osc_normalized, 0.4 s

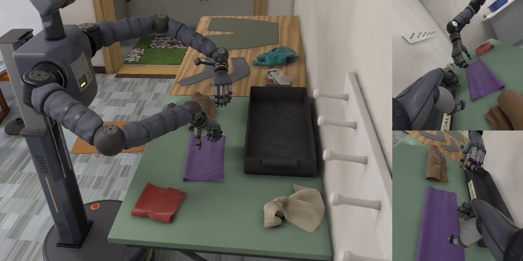R 578 -50 93, -5 -1 -100, 43 90 -3, 52, tips 15 14 125, 21 80 126, 4 80 126, -13 80 122, -28 83 109. L 607 181 133, 2 -38 -93, -16 91 -37, 34, tips 15 -23 125, 21 -72 126, 4 -72 126, -13 -72 122, -27 -74 109. Base. Camera 801 -1345 1019, -16 82 -55, 99 15 -6

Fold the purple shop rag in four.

[-0.087, 0.118, -0.155, 0.026, -0.041, 0.430, -0.09, 0.000, 0.000, 0.000, 0.000, 0.000, 0.000, 0.000, 0.000, 0.000, 0.000, 0.000, 0.000, 0.000, 0.000, 0.000, 0.000, 0.000, 0.000, 0.000, 0.000, 0.000, 0.28, 0.000, 0.000, 0.000, 0.000, 0.000, 0.000, 0.000, 0.000, 0.000, 0.000, 0.000, 0.000, 0.000, 0.000, 0.000, 0.000, 0.000, 0.000]
